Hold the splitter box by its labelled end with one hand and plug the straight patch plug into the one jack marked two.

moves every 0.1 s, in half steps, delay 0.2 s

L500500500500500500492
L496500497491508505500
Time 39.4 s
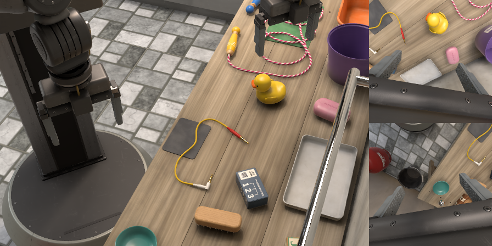C548 R444675406500600500592500538110e387582395 L542676463500600500593500538110e539574517

L489500492476522511484
L483500489462538512500
L480502485452548511493
L477504478449554504500
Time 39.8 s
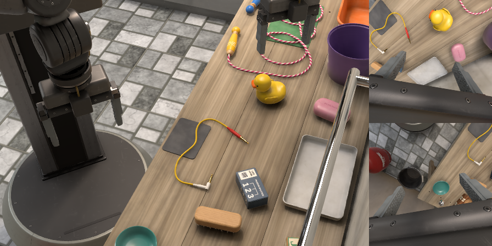C548 R444675405500600500592500538110e387582395 L541676462495599490596508528094e540577523

L472506473452558497492e508592580
L470510469457560489500
L470512471462560484492
L470514473467562479500
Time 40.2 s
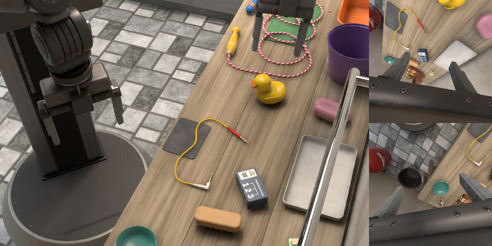C548 R444675406500600500592500538110e387582395 L536676458483590461598512485079e543596544

L472518473471564475492
L472524473476566470500
R500500500 L472528473480564469493
L473528476485560467500
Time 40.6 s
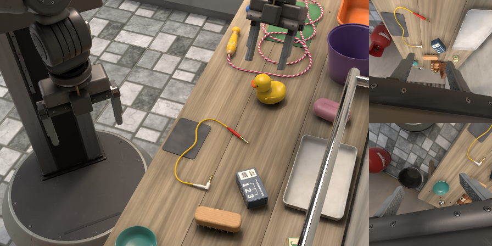C548 R444675406500600500592500538110e387582395 L530680452476583450582490444063e544604547

L478528483490554472500e511662467
L482530487494550473492e507638453
L480538487499554469500e506596436
L478550487503562466492e507558426
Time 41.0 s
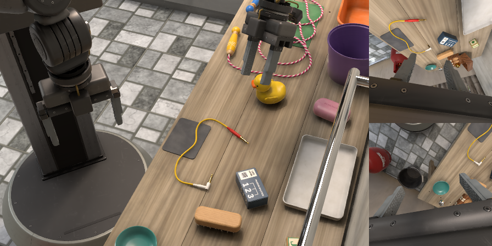C548 R444675406500600500592500538110e387582395 L525686448473584452548469418049e547627543

L476560488508568463500e508534418
L477570494512570461492e507522414
L482574501516570464500e506510410
L487570504517568466500e505492412
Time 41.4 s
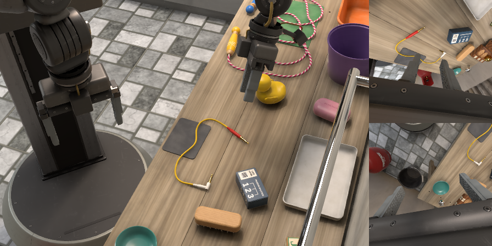C548 R444675406500600500592500538110e387582395 L520697445476591466500465406033e548641529

L489566506519566467500e505476412
L491558509521566467500e500472405
L493548509521560471500e497474413
L497536510517548478500e493478426
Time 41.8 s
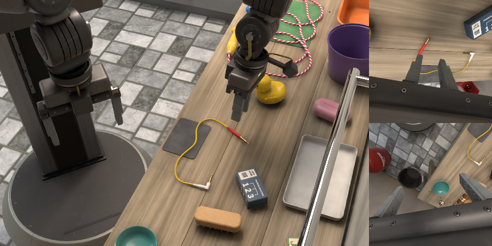C548 R444675406500600500592500538110e387582395 L518711446488598487449483416032e550640511

L501522508512530486500e495482453
hold
L500502502
L498500502500500500500
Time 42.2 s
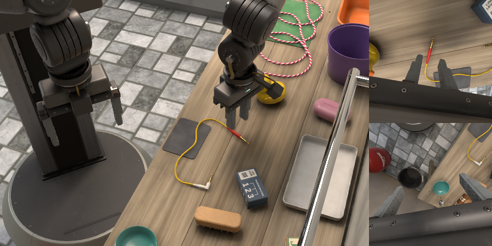C548 R444675405500600500592500538110e387582395 L517718447500600500425500434032e549636496

hold
L500502500
L500520500
L500536502e499504496
